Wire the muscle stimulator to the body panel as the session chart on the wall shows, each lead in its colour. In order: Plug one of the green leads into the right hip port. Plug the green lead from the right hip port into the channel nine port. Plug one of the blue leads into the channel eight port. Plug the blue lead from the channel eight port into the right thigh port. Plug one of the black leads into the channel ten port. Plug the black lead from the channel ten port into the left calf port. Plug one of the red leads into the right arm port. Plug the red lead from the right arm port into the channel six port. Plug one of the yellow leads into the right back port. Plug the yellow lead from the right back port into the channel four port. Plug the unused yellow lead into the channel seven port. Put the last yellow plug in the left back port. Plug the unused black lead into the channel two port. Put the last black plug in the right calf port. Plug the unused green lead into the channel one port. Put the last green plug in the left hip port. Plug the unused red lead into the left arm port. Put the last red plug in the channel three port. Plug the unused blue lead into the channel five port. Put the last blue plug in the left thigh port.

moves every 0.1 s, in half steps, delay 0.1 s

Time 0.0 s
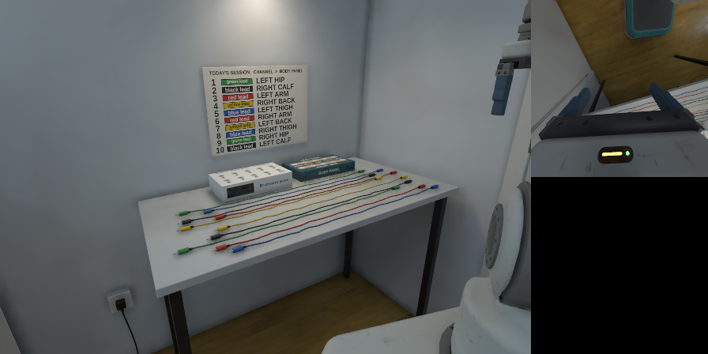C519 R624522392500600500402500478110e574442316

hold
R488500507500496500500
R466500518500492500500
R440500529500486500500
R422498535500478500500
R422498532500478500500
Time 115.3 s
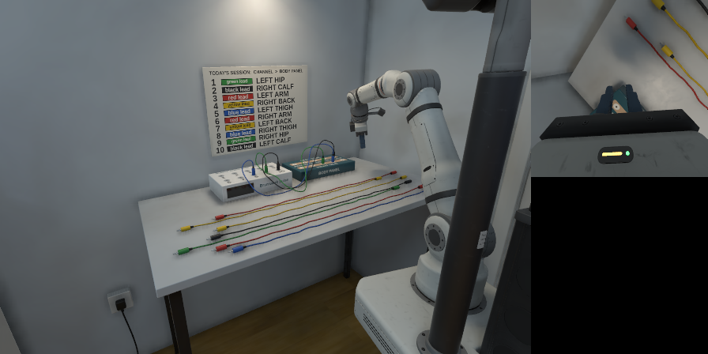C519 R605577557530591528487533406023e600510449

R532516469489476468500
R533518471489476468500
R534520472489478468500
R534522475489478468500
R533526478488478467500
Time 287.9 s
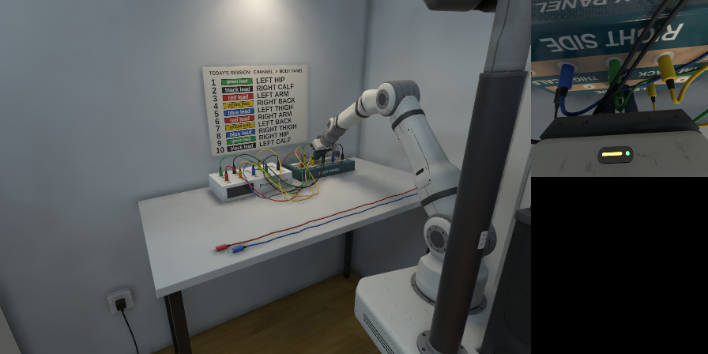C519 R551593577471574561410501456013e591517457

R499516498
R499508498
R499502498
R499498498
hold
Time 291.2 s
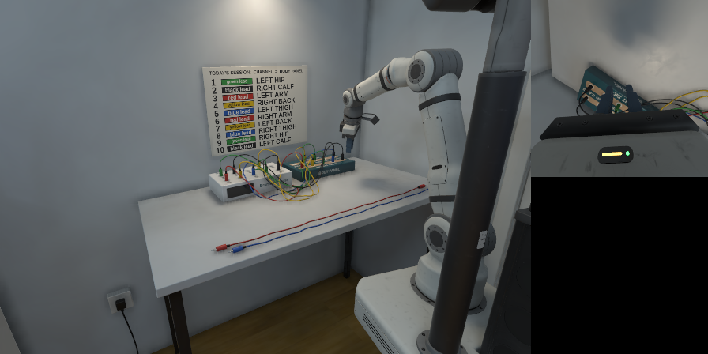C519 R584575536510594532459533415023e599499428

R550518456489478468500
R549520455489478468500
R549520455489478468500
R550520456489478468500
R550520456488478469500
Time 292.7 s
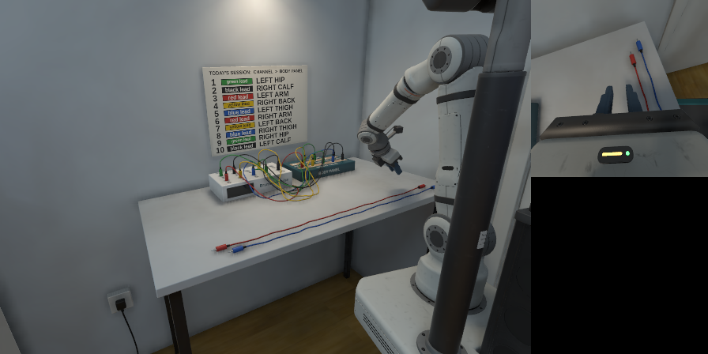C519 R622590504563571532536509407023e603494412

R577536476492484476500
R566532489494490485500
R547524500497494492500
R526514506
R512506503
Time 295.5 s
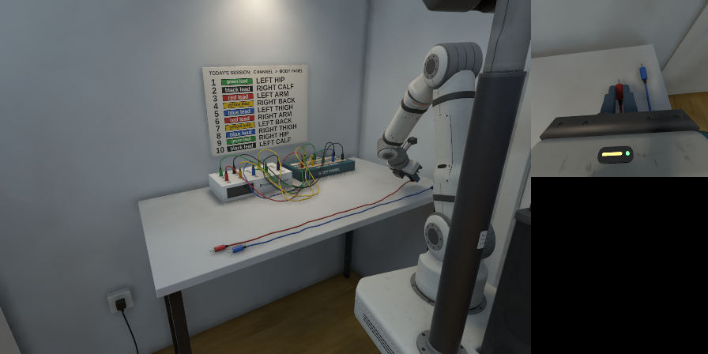C519 R637597514566567534543504410013e605497423

R422444542510520530500
R424450538511522532500
R422454535511522532500
R423456534511524532500
R422458532511524532500
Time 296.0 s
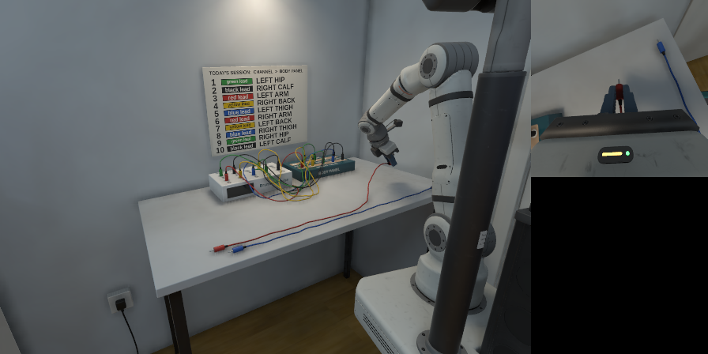C519 R618584523552580529521521405013e602497423

R424458531511524532500
R424458531511522532500
R424460531511522532500
R422462532511522532500
R422466532511524532500
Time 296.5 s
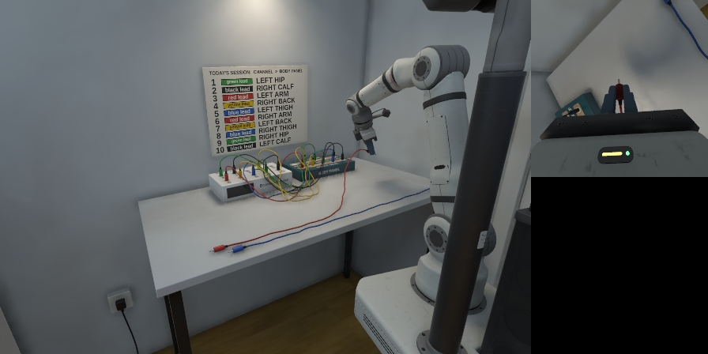C519 R596573532533590528492532406013e599499427

R423468534511524532500
R423474534509522533500
R422478535511522532500
R423480534511524532500
R422484535511524532500
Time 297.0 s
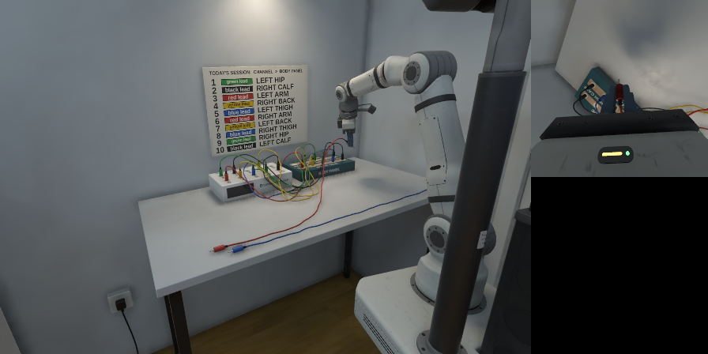C519 R579567539515594531466534412013e596501432

R422488535511522532500
R422494535511522532500
R422494535511522532500
R422496535511522532500
R423496534511524532500
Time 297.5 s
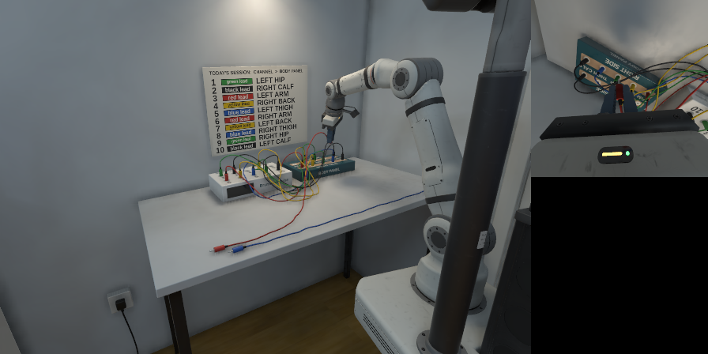C519 R559565548497592538441529425013e592504438

R423498534511524532500
R423496534512522533500
R423498534512522533500
R425496533511524532500
R422498532511524532500
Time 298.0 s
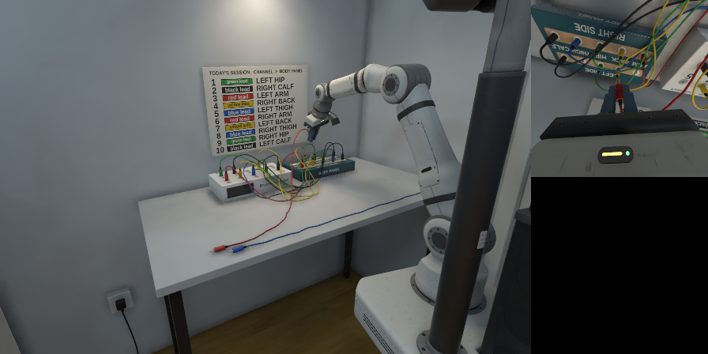C519 R539565556481585548421515441013e587508442

R420512533511522532500
R420526533511520529500
R440554524508516521500
R467572512506510515500
R491576504503506508500
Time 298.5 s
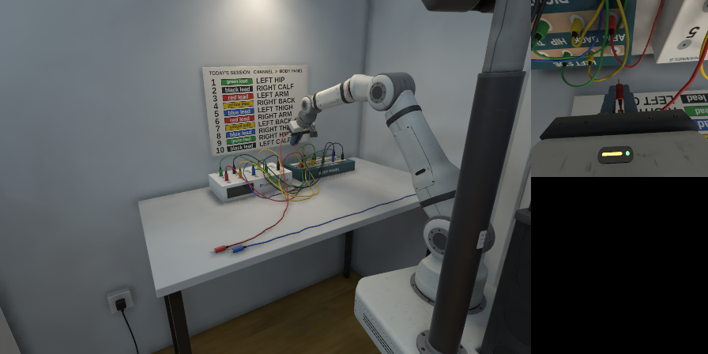C519 R523576563471576559410500456013e581512447

R498568501
R500556500500500500500
R503546500
R511530502
R516518505
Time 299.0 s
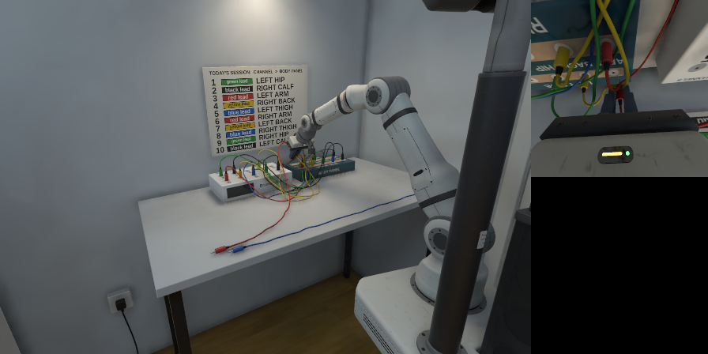C519 R523588563471576559410500456013e580514449

R515506507
hold
hold
hold
hold
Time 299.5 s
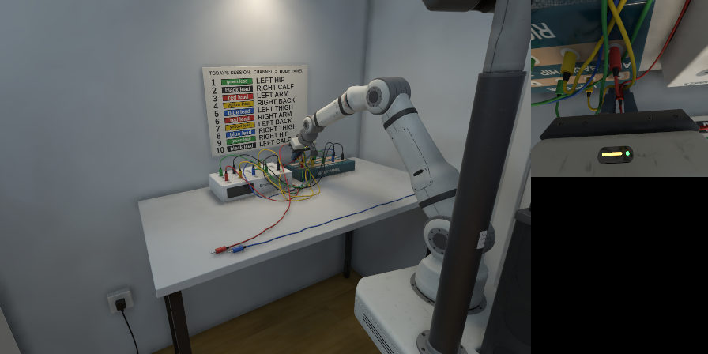C519 R525588564471576559410500456013e581515450

hold
hold
R502504499
R500506497
R500510500
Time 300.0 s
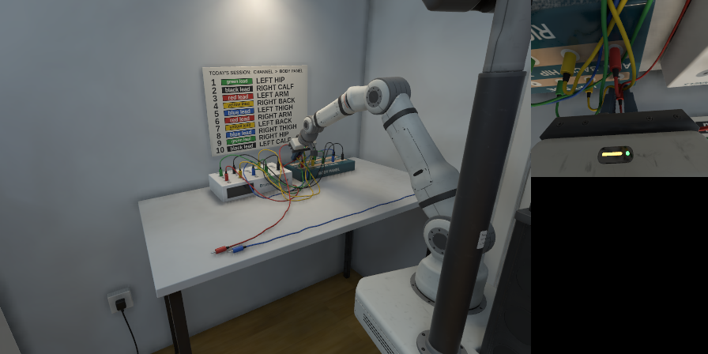C519 R525589564471576559410500456013e581515450

R500510500
R500510500
R500508500
R500508500
hold
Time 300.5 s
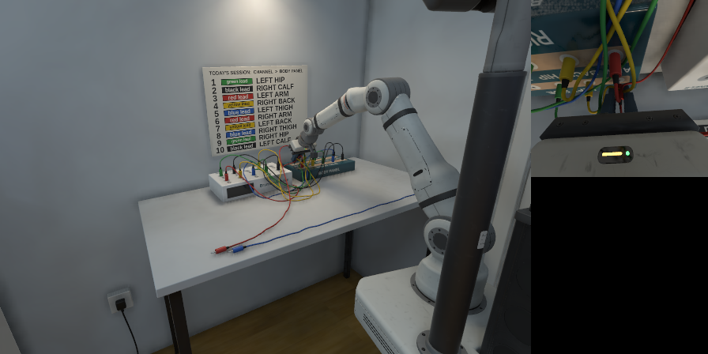C519 R525591564471575559410500456013e581515451

hold
R500516500
R500528500
R500534500
R500534500
R500534500
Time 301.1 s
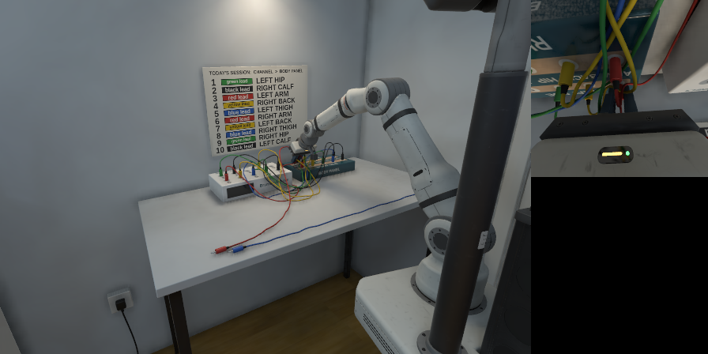C519 R525593564471574560410500456013e580515451

R500524500
R500516500
R500506500
R500502500
R500498500
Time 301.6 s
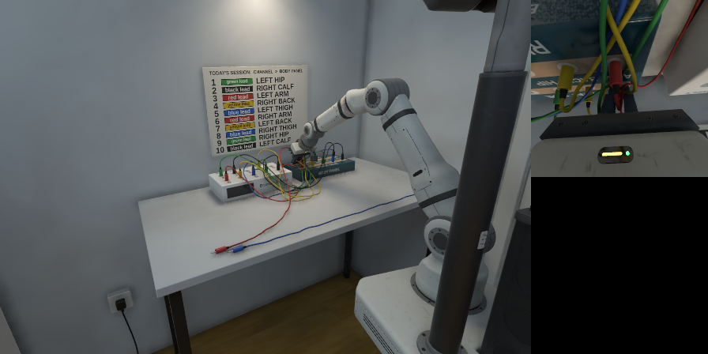C519 R525593564471575559410500456013e580515451

R502496499
hold
hold
R502496499500500500510
hold
hold
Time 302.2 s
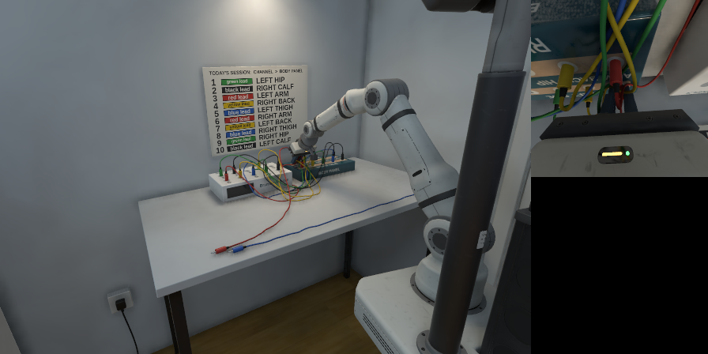C519 R525593564471576559410500456015e580515451

hold
hold
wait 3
R505480486
R513456471
R523428451498502501500
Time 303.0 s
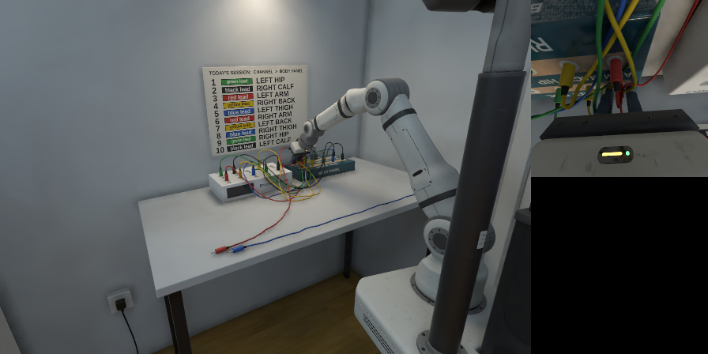C519 R526591562471576559410500456023e582513448

R530418436494504502500
R528420420486510505500
R522430407479514505500
R506450404471520508500
R492468401467522509500
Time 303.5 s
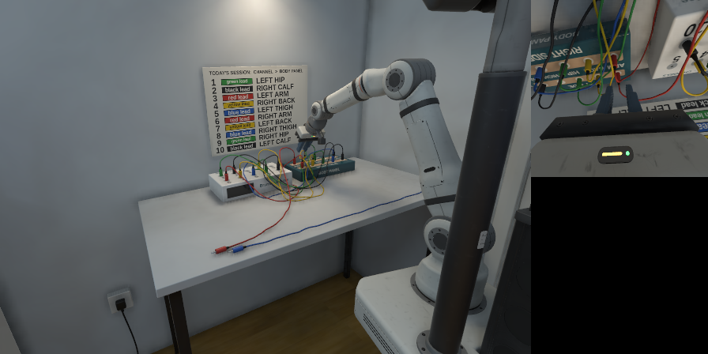C519 R532571541473581551407491465023e589502431

R478490402465522510500
R466504403466522508500
R460514405464522509500
R456518406465522510500
R456520406465522510500
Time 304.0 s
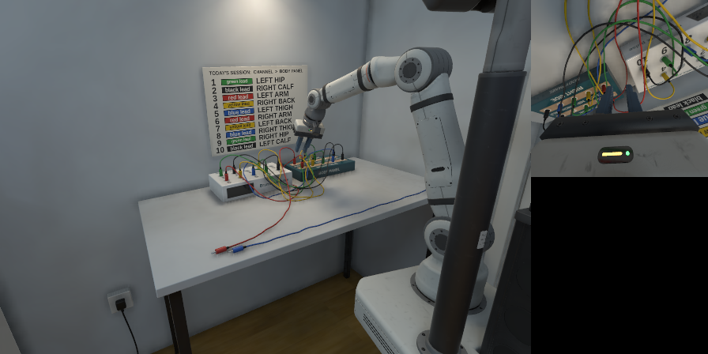C519 R526571520474591533404478486023e589499422

R454520407465524510500
R456520409465524510500
R456518409467522509500
R457520407467522509500
R457520407465522510500
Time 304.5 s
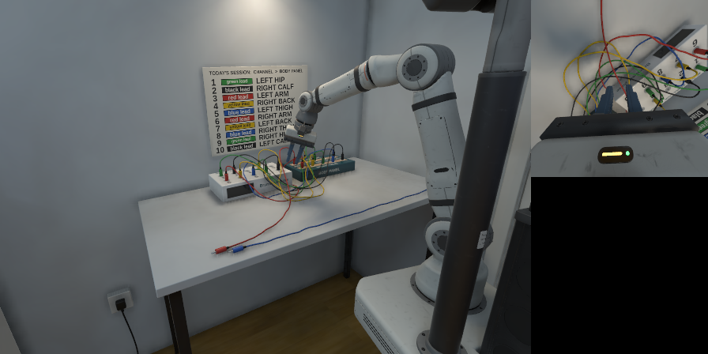C519 R515576496471595513406470513023e588498418

R457520407465522510500
R456518409465522510500
R456518409465522510500
R456518409467522512500
R457518407468522511500
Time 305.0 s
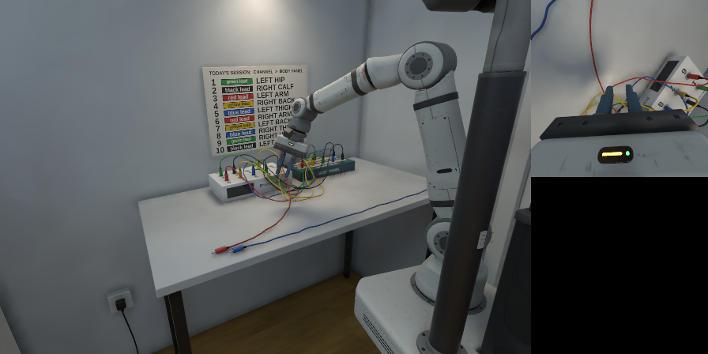C519 R503581471462592490415470543023e587497414

R457518407467522509500
R457518407465522510500
R456520409465524510500
R457518410467524512500
R457518410468522511500
